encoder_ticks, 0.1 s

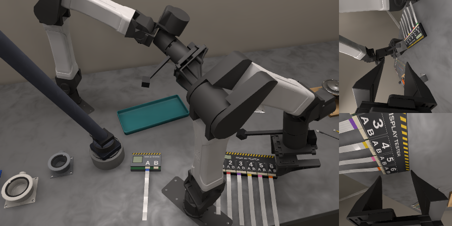R joints -21 -3 125 45 99 32, 305 -398 39, 14 -23 -96, 81 59 -2, 75. L joints 54 6 109 2 60 53, 236 -145 203, 4 -92 -39, 37 38 -85, 54. Camera -213 -459 675, 51 48 -72, 68 -73 0
1811,2019,3472,2559,3178,2412,75,2667,2116,3287,2073,2727,2649,54

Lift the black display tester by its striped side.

1812,2023,3472,2556,3178,2414,75,2667,2116,3287,2073,2727,2649,54
